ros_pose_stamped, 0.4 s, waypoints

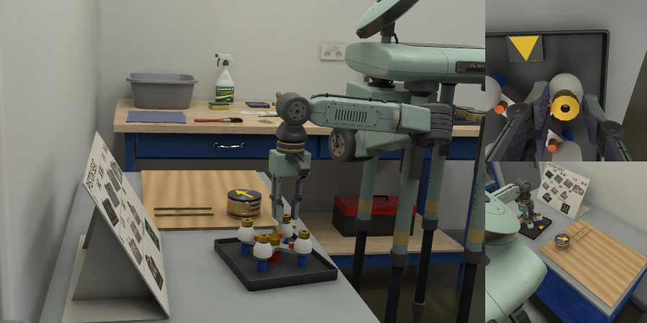R 519 367 955, 0 0 -100, -99 -16 0, 31. Base. Camera 874 1636 1415, -18 -95 -25, -98 18 5
pose: {position: {x: 0.5189, y: 0.3674, z: 0.9553}, orientation: {x: 0.762, y: -0.647, z: -0.002, w: 0.001}}
gripper: {position: 0.0306}
base: {forward: 0.0000, left: 0.0000, turn_left: 0.000}

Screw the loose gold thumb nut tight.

pose: {position: {x: 0.5195, y: 0.3676, z: 0.9553}, orientation: {x: 0.965, y: -0.262, z: -0.001, w: 0.002}}
base: {forward: -0.0001, left: 0.0000, turn_left: 0.000}
